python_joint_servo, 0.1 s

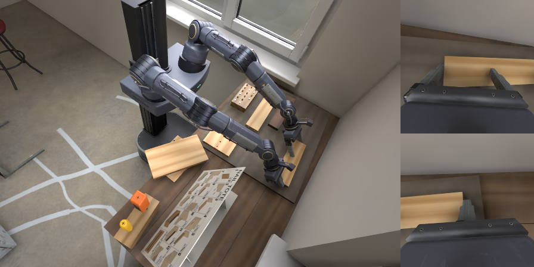R joints 4 83 22 38 111 -31 -148, 813 -130 30, 64 3 -77, 6 -100 2, 0. L joints -23 86 -51 48 -116 -24 153, 789 95 38, 64 -11 -76, -2 -99 12, 110. Torso joints 588. Base. Camera 653 -681 970, -26 47 -84, 79 60 9
right.servo_j([0.066, 1.448, 0.390, 0.655, 1.938, -0.545, -2.586])
right.gripper.move(0.000)
left.servo_j([-0.404, 1.493, -0.898, 0.846, -2.023, -0.417, 2.673])
left.gripper.move(0.110)
torso.move(0.588)
base.move(0.000, 0.000, 0.000)

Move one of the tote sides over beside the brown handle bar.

right.servo_j([0.061, 1.432, 0.409, 0.673, 1.949, -0.548, -2.594])
left.servo_j([-0.413, 1.473, -0.882, 0.849, -2.014, -0.433, 2.655])
